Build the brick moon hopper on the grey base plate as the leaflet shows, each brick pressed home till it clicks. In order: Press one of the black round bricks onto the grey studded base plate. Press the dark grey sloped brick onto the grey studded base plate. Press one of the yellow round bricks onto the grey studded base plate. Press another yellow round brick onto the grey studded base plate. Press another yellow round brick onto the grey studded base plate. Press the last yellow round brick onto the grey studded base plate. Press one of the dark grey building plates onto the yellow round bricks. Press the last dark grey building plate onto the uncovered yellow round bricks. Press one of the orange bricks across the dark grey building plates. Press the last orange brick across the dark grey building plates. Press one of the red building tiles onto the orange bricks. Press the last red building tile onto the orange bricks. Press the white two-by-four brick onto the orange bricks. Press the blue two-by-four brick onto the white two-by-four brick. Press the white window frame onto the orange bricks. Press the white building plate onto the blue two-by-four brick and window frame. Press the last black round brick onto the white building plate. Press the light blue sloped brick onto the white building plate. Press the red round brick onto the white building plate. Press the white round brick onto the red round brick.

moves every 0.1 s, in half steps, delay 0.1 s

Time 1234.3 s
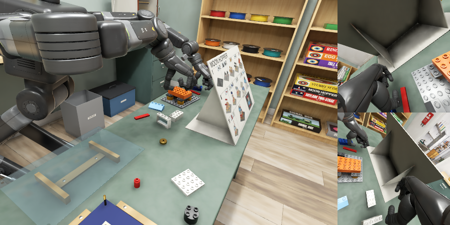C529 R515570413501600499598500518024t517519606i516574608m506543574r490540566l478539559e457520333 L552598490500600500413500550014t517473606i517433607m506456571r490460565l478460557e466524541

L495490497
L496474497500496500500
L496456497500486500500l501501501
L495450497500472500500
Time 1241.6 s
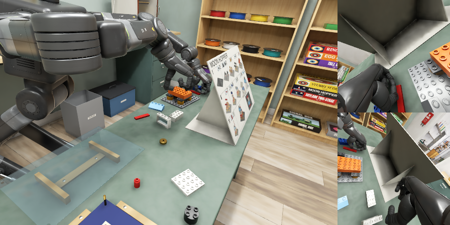C529 R515570413501600499598500517024t517519606i516574608m506543574r490540566l478539559e458520333 L552604490500600499413501550000t517461605i520450607m506456565r490458558l479459553e467528540

L492484498
L495468497t500500499i500498500m500500502r500500501l500500501
L495456497t500507501i499489501m500501505r500501504l500501504
L495468497t500512501i498484500m500501508l500501503
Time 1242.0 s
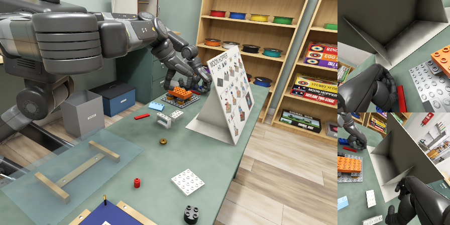C529 R515570413501600499598500518024t517519606i516574608m506543574r490540566l478539559e457520333 L552602490500600500413500550000t517460606i519449607m507455565r490458558l479459553e467526541

Lt500512501i498486500m500499505l501502504
Lm500500505r500500502
Lr500500502l501501503
Lr500500502
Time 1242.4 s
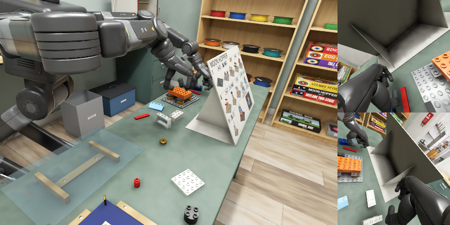C529 R515570413501600499598499517024t517519606i516574608m506543574r490540566l478539559e457520333 L552598490500600500413500550013t517473607i517433608m507456572r490459562l479461557e466525541

L495496497r500500502
L495488497r500500502l500499501
L496474497500494500500
L496456497500486500500r500501501e503480495
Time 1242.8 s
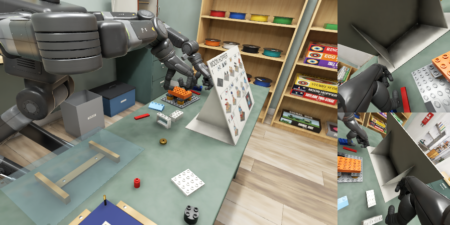C529 R515570413501600499598500518024t517519606i516574608m506543574r490540566l478539559e457520333 L552597490500600500413500550014t517474607i517432608m507456574r490459565l479462559e466524541

L495452497500472500500e502464492
L493460496502456500500e505458483
L495478497502444500500e512464472
L496490497500436500500e514480470
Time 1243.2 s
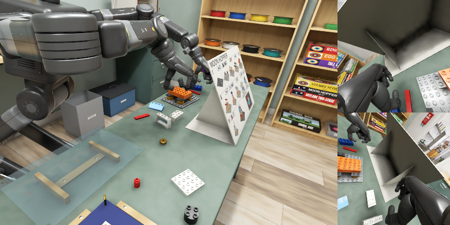C529 R515570413501600499598500518024t517519606i516574608m506543574r490540566l478539559e457520333 L552589490500600500406500534014t517474607i517432608m507456574r490460566l479461560e466516541

L495498497500432500500e518504471
L495500497500430500500
L495502497500432500500
L495502497500432500500
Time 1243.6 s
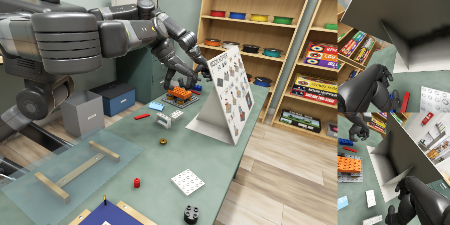C529 R515570413501600499598499518024t517519606i516574608m506543574r490540566l478539559e457520333 L552587490500600500401500488014t517474607i517432608m507456574r490460566l479461560e468512535

L495500497500434500500
L495500497500436500500e525508444
L495502497500446500500
L496502497502458500500
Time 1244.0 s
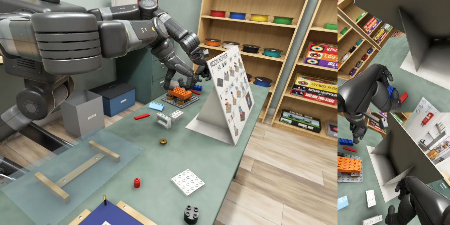C529 R515570413501600499598500518024t517519606i516574608m506543574r490540566l478539559e457520333 L551587490500600500416500446014t517474607i517432608m507456574r490460566l479461560e472512526

L496508499502474500500
L496516499500488500500
L496520499
L498518500
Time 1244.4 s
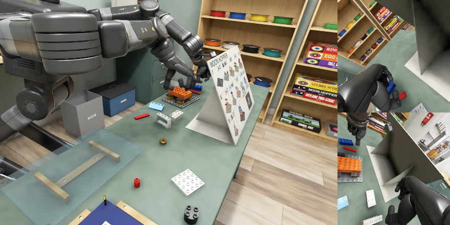C529 R515570413501600499598500518024t517519606i516574608m506543574r490540566l478539559e458520333 L551589490500600500429500429014t517474607i517432608m507456574r490460566l479461560e475513521

L498512498
hold
hold
hold
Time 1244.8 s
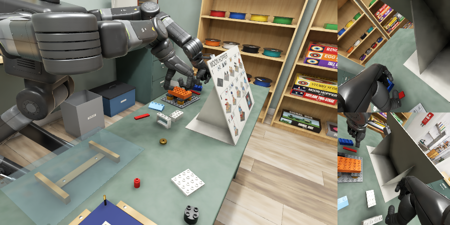C529 R515570413501600499598499518024t517519606i516574608m506543574r490540566l478539559e458520333 L551591490500600500429500429014t517474607i517432608m507456574r490460566l479461560e475515520

hold
hold
L496500499
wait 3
L496492497t500495499i500505500
L496482499
L494464499500508500500t500496500i500505500
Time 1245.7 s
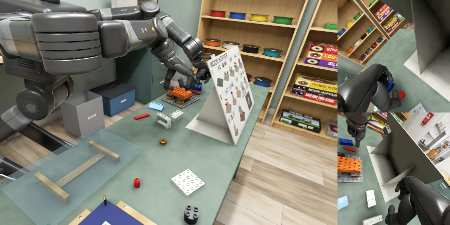C529 R515570413501600499598500518024t517519606i516574608m506543574r490540566l478539559e458520333 L551590490500600500429500429011t517472606i517435608m507456574r490460566l479461560e475515521

L492452500500520500500t500498500i501505500
L490454500500538500500i501505500e483476535
L487468504500552500500t500498500i501505500
L485486505500560500500t500497500i500505500
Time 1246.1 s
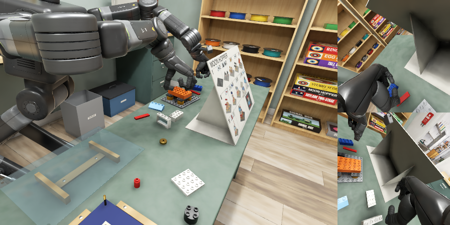C529 R515570413501600499598500518024t517519606i516574608m506543574r490540566l478539559e458520333 L550582491500600500418500443005t517468606i519441608m507456574r490460566l479461560e472510525

L485494505500566500500t500497500i500505500
L483500505500568500500t500496500i500505500
L483502505500568500500i501505500e473516552
L483502505500568500500t500497500e474520548
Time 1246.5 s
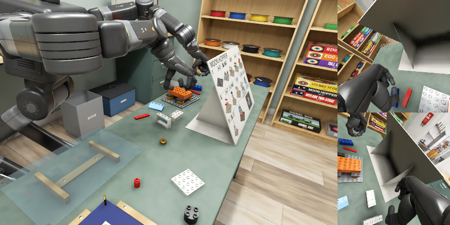C529 R515570413501600499598500518024t517519606i516574608m506543574r490540566l478539559e458520333 L547581492500600500401500485000t517464606i519447608m507456574r490460566l479461560e466509538

L483500505500568500500t500497500e478522540
L483502505500564500500t500496500e483528533
L485500503498560498500t500496500
L487514502498548500500t500495500
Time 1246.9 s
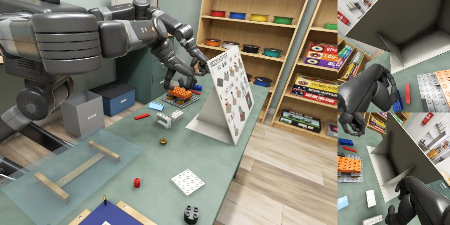C529 R515570413501600499598499518024t517519606i516574608m506543574r490540566l478539559e458520333 L545581493500600500405500530000t517461607i520449608m507456574r490460566l479461560e461511547

L489530502500534500500t500498498i500503498m500500499r500500499l500500499
L492548500502518500500m500500497r500500498l500500498
L494558499500508500500t501498498r500500497l500500497
L495550497500502500500m500500497r500500497
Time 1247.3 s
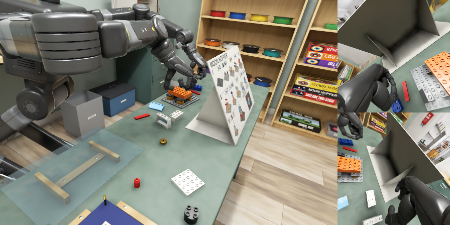C529 R515570413501600499598500518024t517519606i516574608m506543574r490540566l478539559e457520333 L544587494500600500413500549000t517460606i519449608m507456572r490460564l479461558e460517550

L495532497m500500497l500499498
L495514497m500500497r500499498l500499498
hold
Lt500498499i500502499
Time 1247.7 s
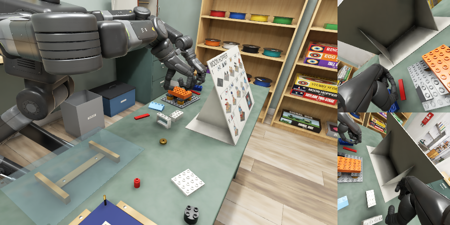C529 R515570413501600499598499518024t517519606i516574608m506543574r490540566l478539559e457520333 L544593494500600500413500550000t517460606i519449608m507456569r490460561l478460555e460521549

L496500497
hold
Li500501499
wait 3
L496514497
L496528497e510518490
L496542497e513524488
L497540495e513526488
